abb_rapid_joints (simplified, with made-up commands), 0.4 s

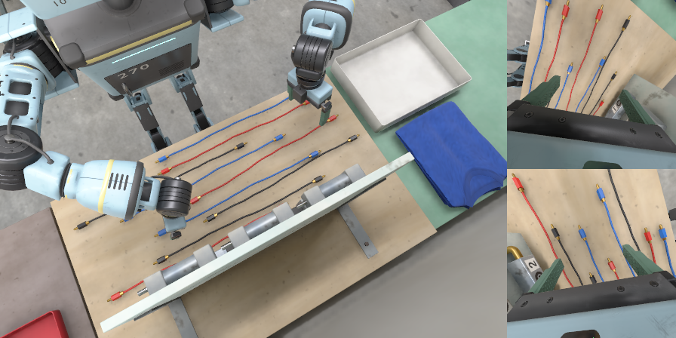R joints 134 15 -122 83 -67 85 -22, 522 -139 986, -11 -26 -96, -98 18 6, 110. L joints 142 65 -106 118 -83 91 -26, 447 335 1080, 16 7 -99, 96 23 17, 110. Torso joints 445. Base. Camera 744 -18 1853, -26 17 -95, 47 88 3
T_ROB_R: MoveAbsJ [133.8,15.1,-122.2,82.9,-67.3,84.5,-22.4], v10, fine, tool0;
T_ROB_R: g_MoveTo 110.0;
T_ROB_L: MoveAbsJ [141.8,65.1,-106.1,117.5,-83.5,91.4,-25.7], v10, fine, tool0;
T_ROB_L: g_MoveTo 110.0;
Set_torso [444.5];
Set_base [0.0,0.0,0.0];

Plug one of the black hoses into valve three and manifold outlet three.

T_ROB_R: MoveAbsJ [131.0,13.8,-123.5,80.4,-81.5,96.8,-28.4], v200, fine, tool0;
T_ROB_L: MoveAbsJ [140.4,65.2,-105.2,117.5,-84.0,91.5,-25.6], v20, fine, tool0;
Set_torso [447.0];
Set_base [0.0,-0.2,0.0];
